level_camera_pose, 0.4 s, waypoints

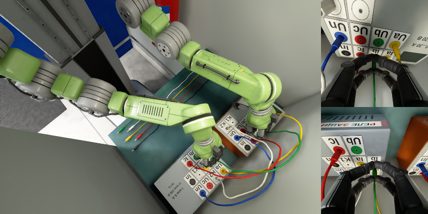R 155 607 -5, 33 87 -37, 74 1 68, 0, tips 18 -4 145, 18 5 145, -18 8 144, -18 -8 144. L 349 606 93, 42 85 -31, 61 -1 79, 0, tips 18 3 145, 18 -5 146, -18 -8 146, -18 7 146. Base. Camera 746, -6 95 30, 100 6 0
R539652249533587463574501568000t500500500i500500500m500500500r500500500 L587652273542585469561499579000t500500500i500500500m500500500r500500500 B500500500

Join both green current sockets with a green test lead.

R539653249533587463574501568000t500535472i500452454m500454459r500546459 L587653273542585469561499579000t500465472i500548454m500551452r500451452
